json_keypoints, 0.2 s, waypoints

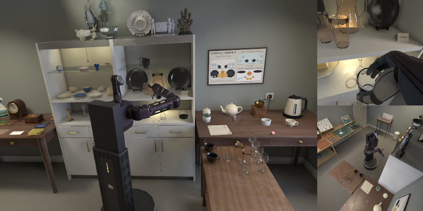R 539 -42 1133, 12 56 -82, 98 -22 0, 37, tips 12 12 105, 18 61 105, 3 63 105, -11 58 102, -24 60 92. Base. Camera -1179 -1072 1790, 81 47 -35, 48 -87 -6
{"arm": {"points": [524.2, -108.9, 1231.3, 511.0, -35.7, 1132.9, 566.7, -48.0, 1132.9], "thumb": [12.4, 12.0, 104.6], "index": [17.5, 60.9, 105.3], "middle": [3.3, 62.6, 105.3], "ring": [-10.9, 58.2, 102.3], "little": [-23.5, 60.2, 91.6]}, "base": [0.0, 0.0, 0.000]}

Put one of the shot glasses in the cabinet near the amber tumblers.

{"arm": {"points": [523.2, -109.8, 1231.9, 517.4, -38.1, 1133.6, 558.7, -47.2, 1133.6], "thumb": [13.1, 31.0, 101.6], "index": [17.3, 51.2, 103.3], "middle": [3.6, 55.7, 103.5], "ring": [-10.6, 56.1, 101.9], "little": [-23.4, 60.8, 91.6]}, "base": [-5.7, 49.9, 0.111]}
